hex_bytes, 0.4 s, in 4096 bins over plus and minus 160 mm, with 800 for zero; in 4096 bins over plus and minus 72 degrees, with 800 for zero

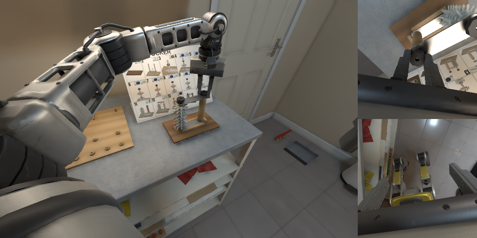R 260 124 73, 0 100 0, 82 0 -57, 110. L 97 250 462, 0 100 0, -95 0 32, 25. Base. Head 35 40. Camera 413, 0 64 77, 100 0 0

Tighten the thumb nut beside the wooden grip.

8008008008008008000008008027F77FF7FF9CBD84800800800800800
